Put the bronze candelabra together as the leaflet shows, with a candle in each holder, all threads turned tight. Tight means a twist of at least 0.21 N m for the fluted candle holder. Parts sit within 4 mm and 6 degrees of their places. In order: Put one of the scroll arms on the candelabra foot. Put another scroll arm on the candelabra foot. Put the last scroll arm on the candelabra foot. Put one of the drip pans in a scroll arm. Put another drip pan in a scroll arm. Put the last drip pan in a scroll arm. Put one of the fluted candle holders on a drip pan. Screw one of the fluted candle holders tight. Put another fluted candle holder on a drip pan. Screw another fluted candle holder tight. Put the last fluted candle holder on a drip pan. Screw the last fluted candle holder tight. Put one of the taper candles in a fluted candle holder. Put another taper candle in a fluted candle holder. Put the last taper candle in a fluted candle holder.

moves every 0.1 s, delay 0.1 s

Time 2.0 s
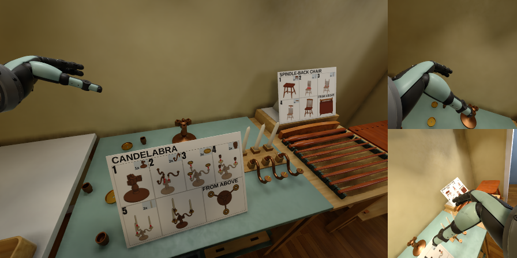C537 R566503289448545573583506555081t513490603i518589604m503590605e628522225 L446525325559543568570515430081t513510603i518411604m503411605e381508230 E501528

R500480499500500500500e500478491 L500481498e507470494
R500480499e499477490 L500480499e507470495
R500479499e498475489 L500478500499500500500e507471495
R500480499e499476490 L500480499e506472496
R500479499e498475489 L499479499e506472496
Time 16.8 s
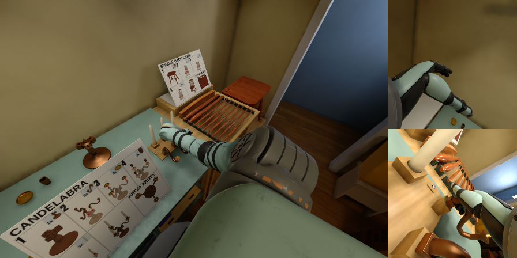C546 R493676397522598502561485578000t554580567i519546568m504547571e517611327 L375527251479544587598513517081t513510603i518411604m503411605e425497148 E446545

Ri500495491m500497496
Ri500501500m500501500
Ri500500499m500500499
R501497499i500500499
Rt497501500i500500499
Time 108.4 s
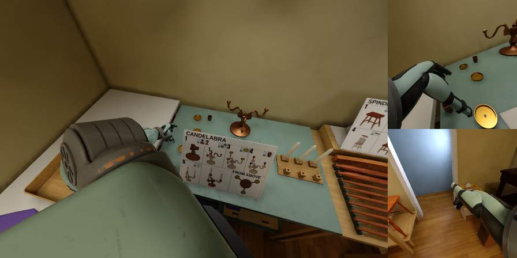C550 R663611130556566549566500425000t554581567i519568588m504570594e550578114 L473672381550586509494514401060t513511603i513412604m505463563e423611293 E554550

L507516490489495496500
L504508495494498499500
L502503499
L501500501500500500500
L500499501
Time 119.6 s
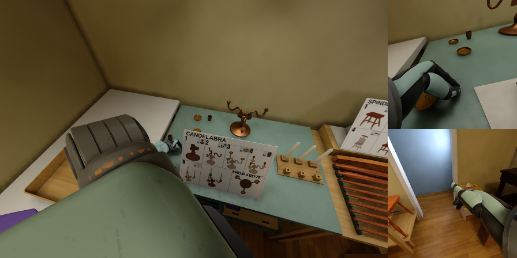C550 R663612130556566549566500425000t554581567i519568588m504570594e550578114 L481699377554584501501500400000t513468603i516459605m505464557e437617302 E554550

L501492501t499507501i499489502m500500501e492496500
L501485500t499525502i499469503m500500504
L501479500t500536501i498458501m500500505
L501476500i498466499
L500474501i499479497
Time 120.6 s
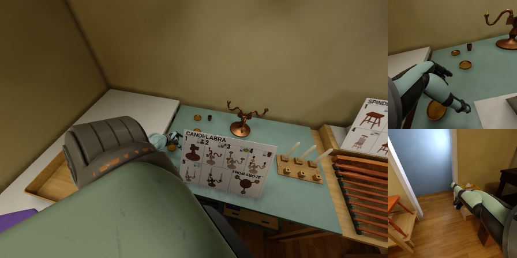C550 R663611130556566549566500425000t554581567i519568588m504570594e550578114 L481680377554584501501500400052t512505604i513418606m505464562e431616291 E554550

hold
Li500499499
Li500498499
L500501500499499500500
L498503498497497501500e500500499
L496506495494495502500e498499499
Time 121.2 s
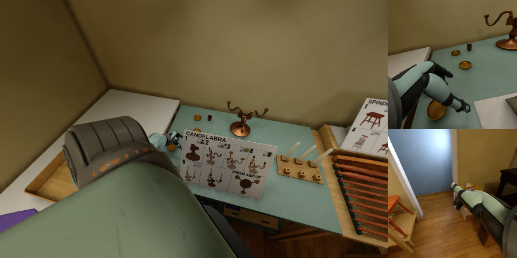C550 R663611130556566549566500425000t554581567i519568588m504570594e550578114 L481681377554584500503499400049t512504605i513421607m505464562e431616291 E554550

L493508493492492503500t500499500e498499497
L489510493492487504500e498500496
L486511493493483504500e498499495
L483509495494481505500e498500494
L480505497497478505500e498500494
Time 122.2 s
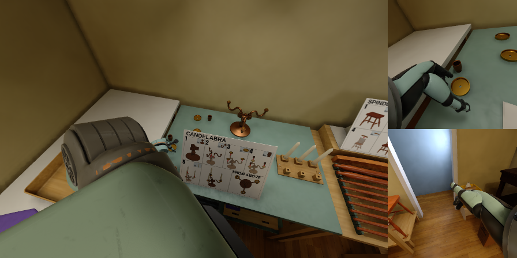C550 R663612130556566549566500425000t554581567i519568588m504570594e550578115 L464686374539589524562494422048t512503605i513421607m505464562e429615286 E554550

L493493504506491500500e500500497
L497496503504495500500e501500499
Le501500500
hold
L500500501
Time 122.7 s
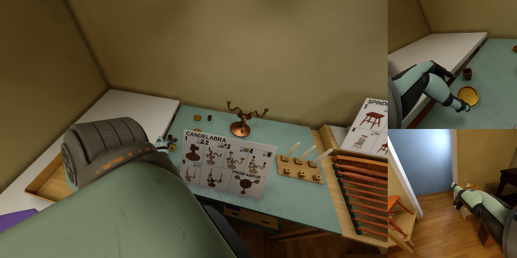C550 R663612130556566549566500425000t554581567i519568588m504570594e550578115 L461684376535586536571500430048t512503605i513421607m505464562e429615285 E554550

hold
L501503502
L503514504
L504523506
L506526507
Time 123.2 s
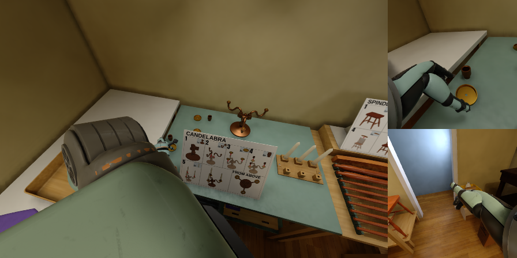C550 R663612130556566549566500425000t554581567i519568588m504570594e550578115 L462690377535586536571500430048t512503605i513421607m505464562e433617288 E554550

L507525507
L506520507
L505513506499499500500
L503506503
hold
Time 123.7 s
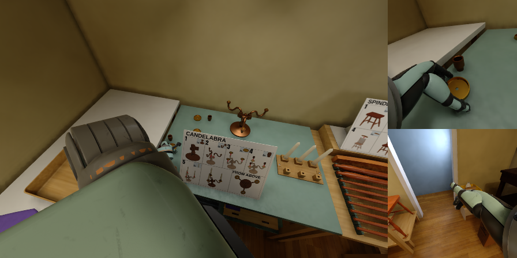C550 R663612130556567549566500425000t554581567i519568588m504570594e550578114 L464699380535587535571500430048t512503605i513421607m505464562e440620292 E554550

hold
Lt500497500
Lt500491501i500502500m500500498
Lt500486501i500508501m500500497
Lt501484501i501512501
Lt500487500m500500497
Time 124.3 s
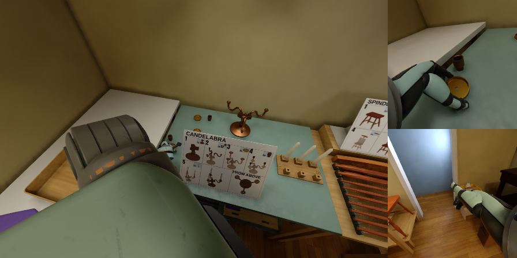C550 R663612130556566549566500425000t554581567i519568588m504570594e550578115 L464699380535587535572500430037t513495605i513428608m505464560e440620292 E554550

Lt500488500i500506500m500500497
hold
Lm500500497
hold
hold
Lm500500498
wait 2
L500489502m500499499e490497499
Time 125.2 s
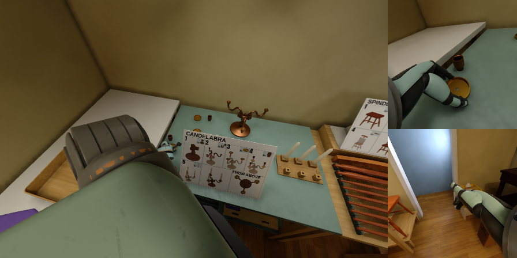C550 R663612130556566549566500425000t554581567i519568588m504570594e550578115 L464699380535587535572500430036t513495606i513429608m505463554e440620292 E554550

L501476502500502500500e482493497
L504465505500507500500e476489499
L508456508500512500500e470483506
L514451512500519500500e464475518
L521449516500525500500e462465532
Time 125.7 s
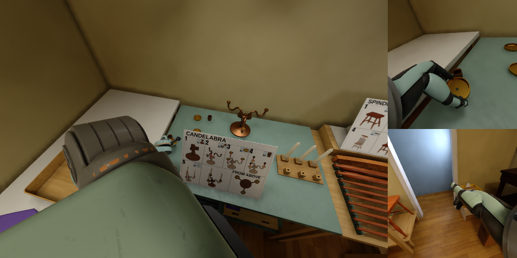C550 R663611130556566549566500425000t554581567i519568588m504570594e550578114 L467682382539587530561500421036t513495606i513429608m505463553e426612295 E554550

L528450518500527500500e468460542
L535452518500527500500e478458548
L543459516500525500500e492462549
L550466514500522500500e506469548
L555471511500519499500e516479543
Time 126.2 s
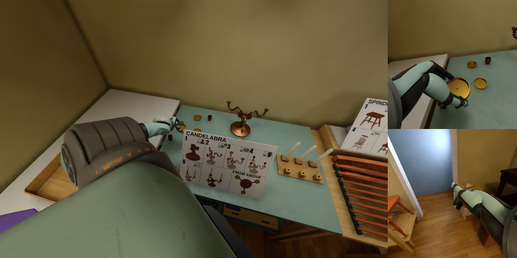C550 R663611130556566549566500425000t554581567i519568588m504570594e550578114 L487658389548587510518501402036t513495606i513429608m505463553e418593319 E554550

L558476508500516499500e523487538
L559479506500514500500e529492535
L559481504500514500500e533494532
L560484503500514499500
L561486502500515499500
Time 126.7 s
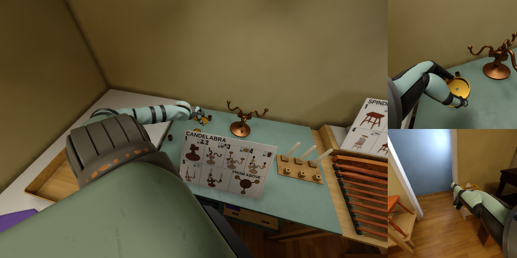C550 R663611130556567549566500425000t554581567i519568588m504570594e550578114 L518647392549587496489501401036t513495606i513429608m505463553e434589337 E554550

L562490502500516500500
L561494502500517500500
L556498502500517499500
L549502502500516499500
L534509502501512499500
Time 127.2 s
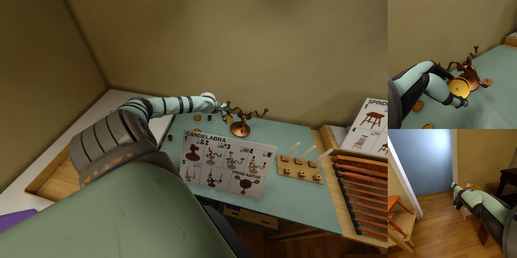C550 R662612130556567549566500425000t554581567i519568588m504570594e549578114 L550645392545587480459501409036t513495606i513429608m505463553e459588348 E554550

L520514501501507499500
L508510501
L501502501
hold
hold
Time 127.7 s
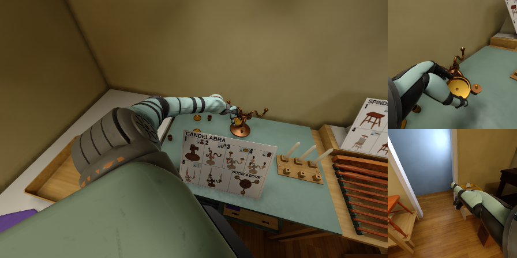C550 R662612130556567549566500425000t554581567i519568588m504570594e549578114 L558650392544587477451502413036t513495606i513429608m505463553e466589348 E554550

hold
hold
Lt502488500
L499499499
hold
hold
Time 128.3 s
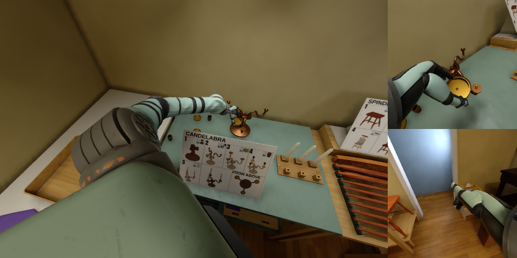C550 R662612130556567549566500425000t554581567i519568588m504570594e549578114 L558650392544587477451502413036t514495606i513429608m505463553e466589348 E554550

hold
L508499494
L517500489
L521501488
L520502488
L514505491499500500500t500489500
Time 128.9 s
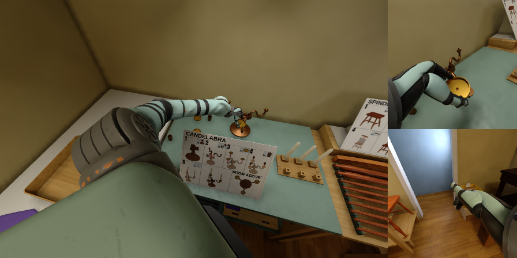C550 R662612130556567549566500425000t554581567i519568588m504570594e549578114 L565651387544587477451502413036t514494606i513429608m505463553e472593346 E554550

L507508496
L502505499
L499501500
hold
hold
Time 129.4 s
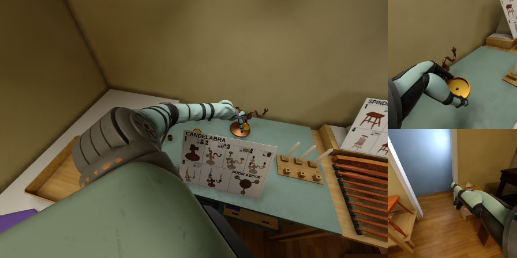C550 R662612130556567549566500425000t554581567i519568588m504570594e549578114 L568654386544587476451501413036t513494606i513429608m505463553e474594345 E554550

hold
hold
L499499500500500499500
L500500500
L500500501500500499500
L499501501
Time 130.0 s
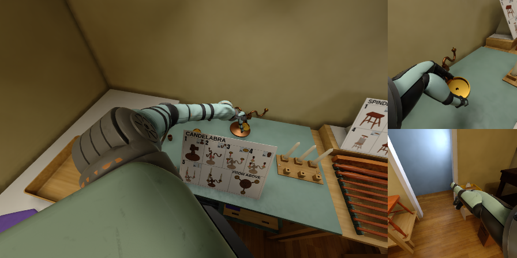C550 R662612130556567549566500425000t554581567i519568588m504570594e549578114 L568654386545586476451502413036t513494606i513429608m505463553e474594344 E554550

L499502500
L499502500
L499502500
L499503500t499489500i501506500
L499504500
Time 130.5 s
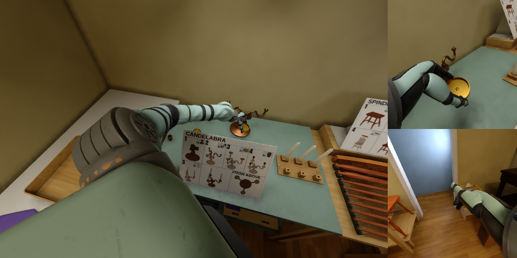C550 R662612130556567549566500425000t554581567i519568588m504570594e549578114 L568656386545586476451502413036t513494606i513429608m505463553e475595344 E554550

L499505500
L499504500
L500502500
hold
hold
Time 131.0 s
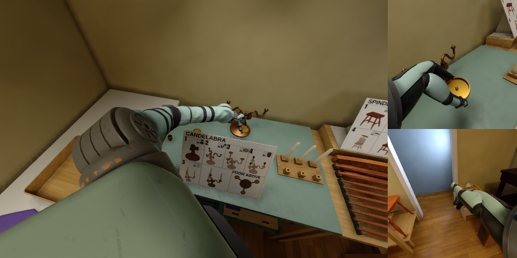C550 R662612130556567549566500425000t554581567i519568588m504570594e549578114 L568658386545586476451502413036t512495606i514429608m505463553e476595343 E554550

Lt501491500i499504500
Lt501496500i500502500
Lt500501500i500499500
hold
Lt499501501i500497500
Lt499502501i500497500
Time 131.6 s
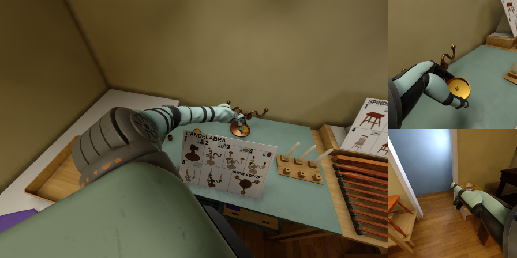C550 R662612130556567549566500425000t554581567i519568588m504570594e549578114 L568658386545586476451502413039t512497606i513429608m505463553e476596343 E554550

Li500497499
Lt500503500m500500501
Lt501506499i500493499m500501505
Lt501506499i500491499m500500505
Lt501505499i500491498m500500505
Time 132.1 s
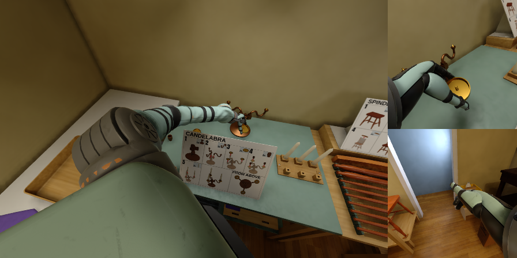C550 R662612130556567549566500425000t554581567i519568588m504570594e549578114 L568658386545586476451502413045t512502606i513425608m505463556e476596343 E554550

Lt500504499i499492498m500500504
Lt500503499i499493498m500501504
L498498501
L495490502i500496499m500500502
L491480505t500501500
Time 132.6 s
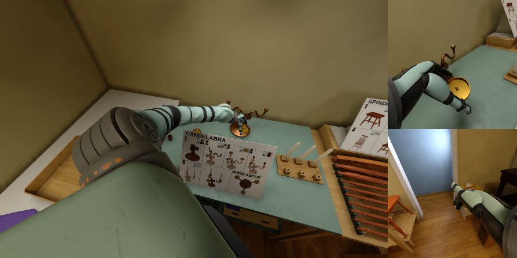C550 R662612130556567549566500425000t554581567i519568588m504570594e549578114 L568658386545586476451502413054t513507604i513417606m505464562e475595344 E554550

L484473510499497499500
L476471516498492497500
L466473523497486495500
L459477529497481494500
L457481533498479493500
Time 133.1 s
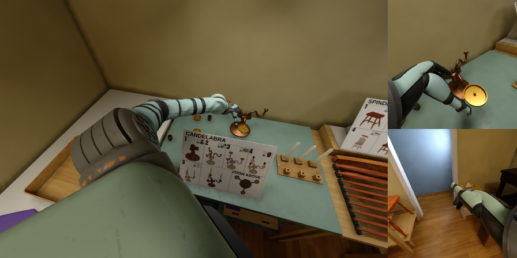C550 R662612130556567549566500425000t554581567i519568588m504570594e549578114 L555644395553583482466501406056t513508604i513414605m505463562e459591346 E554550

L456483535498479493500
L455485537499479493500
L456487537500479493500e481499495
L456488537500479494500e484500495
L456488536500479494500
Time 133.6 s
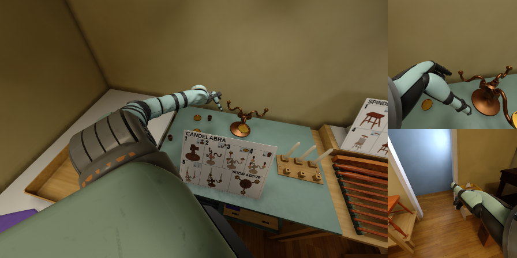C550 R663612130556567549566500425000t554581567i519568588m504570594e550578114 L532635415566575504505500400056t512508604i513414605m505463562e447590343 E554550

L456488536501480494500
L457488536502481494500
L460489533502482495500
L465490530502485496500
L472492525502488496500
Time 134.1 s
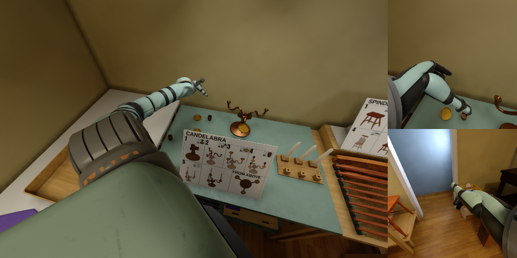C550 R663611130556567549566500425000t554581567i519568588m504570594e550578114 L508628435568567529539500408056t512508604i513414605m505463562e445591342 E554550

L479494519502490497500
L488496511501494499500
hold
hold
hold
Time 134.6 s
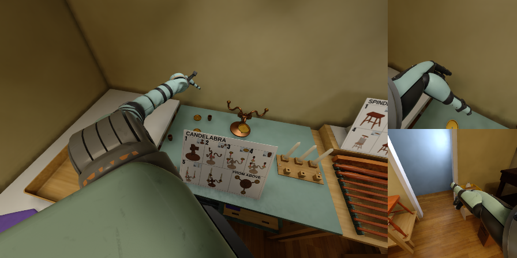C550 R663611130556567549566500425000t554581567i519568588m504570594e550578114 L501626442567564538550500413056t512508604i513414605m505463562e446591342 E554550

hold
hold
R500500500 L499500500
R500503500e499510503 L499504500e502507498
R500509500e499520504 L500509500e504517497
R500514500e499525504 L500514500e505524497
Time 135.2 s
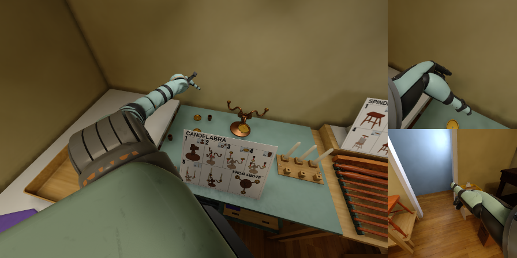C550 R663612130556567549566500425000t554581567i519568588m504570594e549581115 L501627442567564538550500413056t512508604i513414605m505463562e447593341 E554550

R500519500e499529504 L500519500e505528496
R500522500e499530505 L500522501e506529496
R500523500e500530505 L500524500e506529497
R500520500e500526503 L500521500e504527497
R500518500e500523502 L500518500e503525498
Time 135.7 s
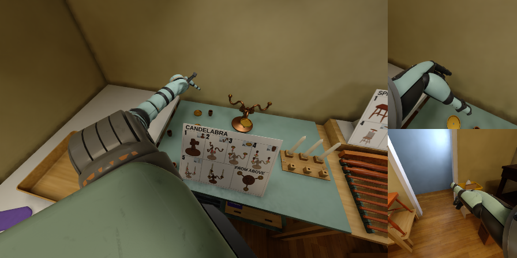C551 R661613129556567549566500425000t554581567i519568588m504570594e547585117 L499628441567564538550500413056t512508604i513414605m505463562e449597338 E554550

R500518500e500523502 L500518500e503524499
R500519500e500523503 L500519500e503525498
R500518500500500500500e500522502 L500518500e503524499
R500518500e500521502 L501518500e503524499
R500518500e500521502 L500518500e502524499
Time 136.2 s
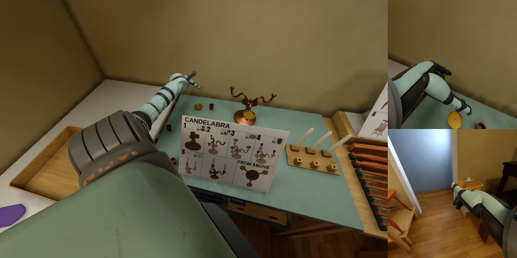C551 R659613127556567549566500425000t554581567i519568588m504570594e545586116 L497628440567564538550500413056t512508604i513414605m505463562e448599336 E554550

R500518500e500522502 L500519500e502524499
R500519500e500522503 L500519500e502525499
R500519500e500522502 L500518500e503525499
R499519500e500522503 L499519500e503525499
R499518500e500521503 L500518500e503524499
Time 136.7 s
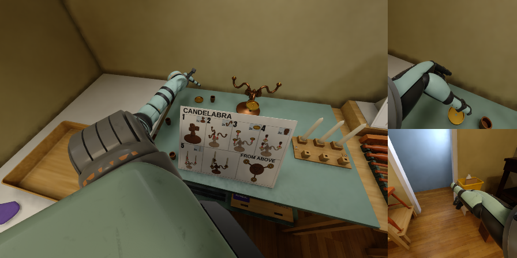C552 R656612125556567549566500425000t554581567i519568588m504570594e542586115 L494627437567564538550500413056t512508604i513414605m505463562e446601333 E554550

R500517500e500520502 L500518500e503524499
R500518499e500520502 L500518499e503525499
R499519499e500521503 L499518499e504526498
R499517500e500520503 L499516500e504525498
R500512500e500517502 L500511500e503524500
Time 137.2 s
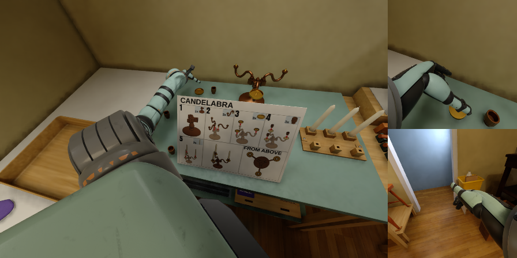C554 R652611122556567549566500425000t554581567i519568588m504570594e538585114 L489626434566564538550500413056t512508604i513414605m505463562e443602329 E554550

R499506499e500512501 L500505500e504519499
Re499506501 Le504510499
hold
hold
hold
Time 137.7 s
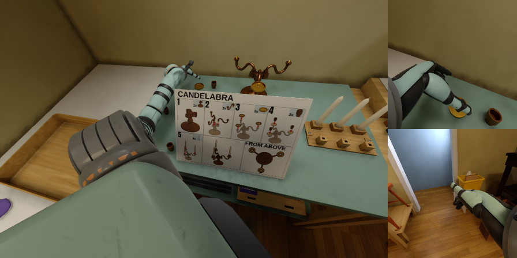C554 R650608121556567549566500425000t554581567i519568588m504570594e536584113 L487623433567564538550500413056t512508604i513414605m505463562e443603327 E554550

R500500500
L498503499500499500500
L493515496
L491526494
L498527499501499500500
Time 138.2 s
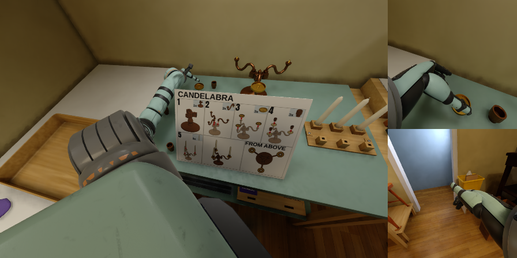C554 R650608121556567549566500425000t554581567i519568588m504570594e536584113 L485629432566564539551500414056t513508604i513414605m505463562e442605325 E554550

L505523503
L505513503
L502503501
hold
hold
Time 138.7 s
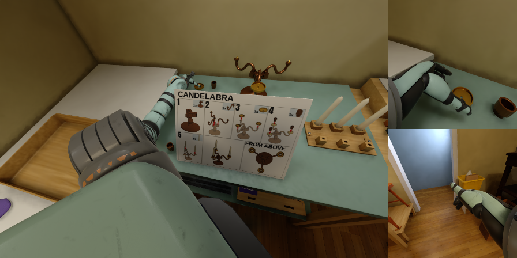C554 R650608121556567549566500425000t554581567i519568588m504570594e536584113 L487636433566564540551500414056t513508604i513414605m505463562e446606325 E554550

hold
L500500500
L503507502499501500500
L506514503
L507516504
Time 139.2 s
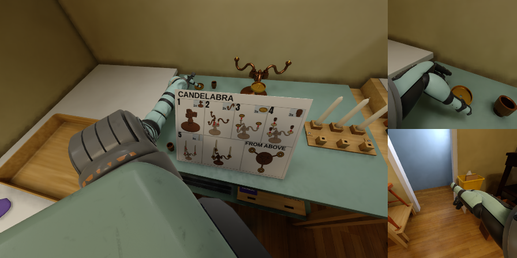C554 R650608121556567549566500425000t554581567i519568588m504570594e536584113 L489639434566564539551500414056t513508604i513414605m505463562e448606327 E554550

L507516504500500501500
L506513503
L504510502
L501505501
L500500500
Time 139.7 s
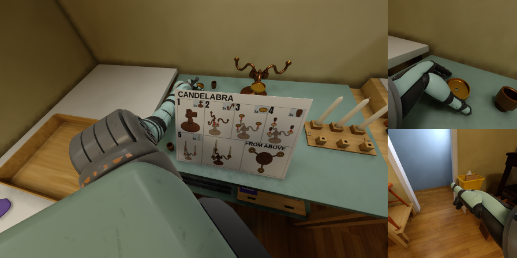C554 R650608121556567549566500425000t554581567i519568588m504570594e536584113 L491646435566565539550500414056t513508604i513414605m505463562e453605329 E554550

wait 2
Lt500496500i500503500
Lt500494500i500505500
Li500505500
Lt500495500i500506500
Lt500494500i500506500
Lt500494500i500506500
